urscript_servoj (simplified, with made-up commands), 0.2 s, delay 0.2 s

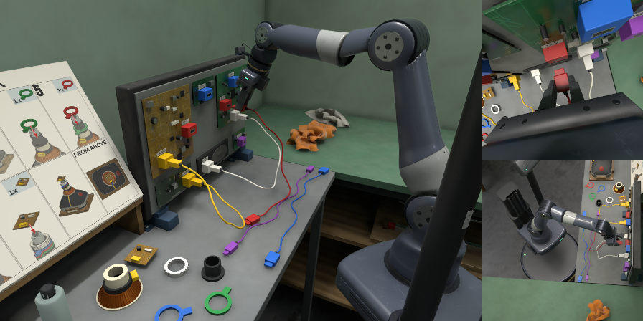R joints -24 30 56 7 72 -18, 579 257 262, 31 26 -92, 65 -76 0, 25. Torso joints 441. Camera -342 629 552, 84 -34 -44, -37 -93 0
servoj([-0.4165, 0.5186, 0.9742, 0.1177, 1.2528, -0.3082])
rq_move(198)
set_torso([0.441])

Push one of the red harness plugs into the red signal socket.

servoj([-0.4175, 0.5520, 0.9233, 0.1160, 1.2703, -0.3031])
rq_move(254)
